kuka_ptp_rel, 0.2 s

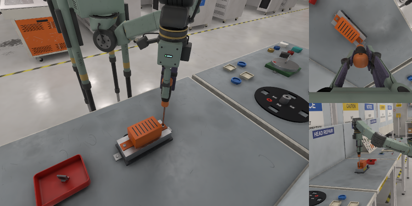R joints -48 110 70 91 68 108 86, 715 -15 216, 0 0 -100, -69 73 0, 31. Torso joints 604. Base. Camera 1000 -266 499, -60 44 -67, 56 83 4

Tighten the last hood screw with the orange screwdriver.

PTP_REL {A1 0.26, A2 -0.51, A3 -0.31, A4 -0.38, A5 0.47, A6 0.60, A7 25.50}
GRIP(0.0)
